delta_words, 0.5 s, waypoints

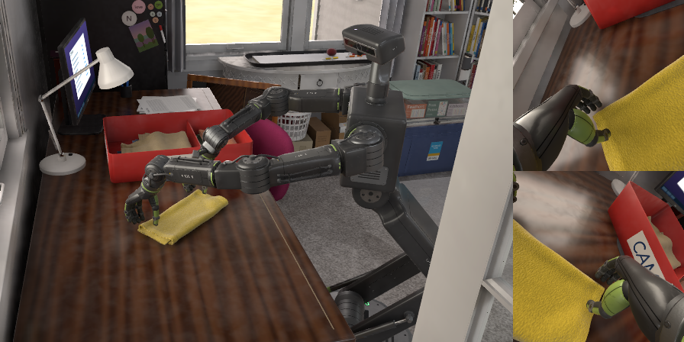R -168 916 1638, 15 99 -8, -86 17 48, 48, tips 15 16 124, 21 78 125, 4 79 125, -13 79 122, -28 81 110. L -300 917 1433, 13 99 -9, 82 -16 -55, 47, tips 15 -16 125, 21 -78 126, 4 -78 125, -13 -79 122, -28 -81 110. Base. Camera 956, 2 45 89, 100 -5 0

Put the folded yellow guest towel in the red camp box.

R right 6 up 34 near 4 tipaway 4 tipleft 6 open 6t500497500i500503500m500503500r500503500l500503500 L right 7 up 35 near 3 tipaway 4 tipleft 6 open 8t500504500i500497500m500496500r500496500l500497500 B500501500
